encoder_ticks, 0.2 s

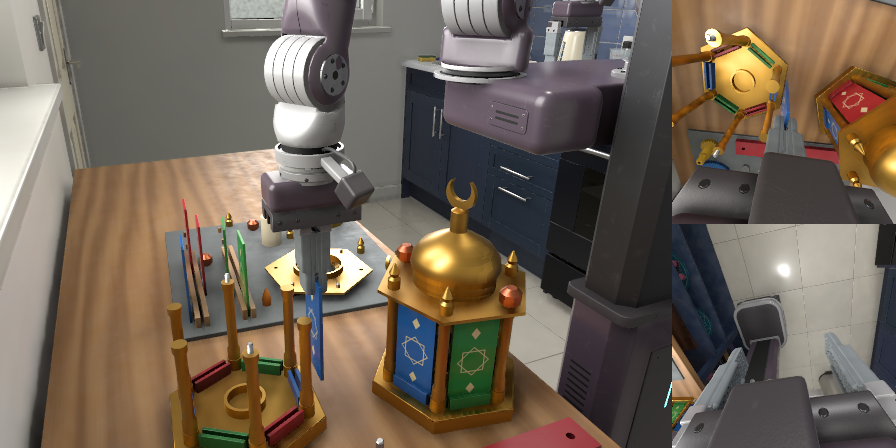R joints 13 0 24 122 0 34 -13, 328 -247 329, 0 0 -100, 0 -100 0, 94. L joints 117 32 30 99 0 19 -120, -102 510 174, 0 -1 -100, -6 -100 1, 3. Torso joints 862. Base. Camera -602 691 464, 85 -36 -39, -39 -92 0
2191,2044,2323,3434,2050,2440,1903,94,3377,2409,2395,3178,2046,2262,682,3,862,0,0,2048

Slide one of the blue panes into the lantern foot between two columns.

2191,2044,2324,3434,2049,2439,1904,94,3369,2430,2391,3156,2047,2262,688,0,862,0,0,2048
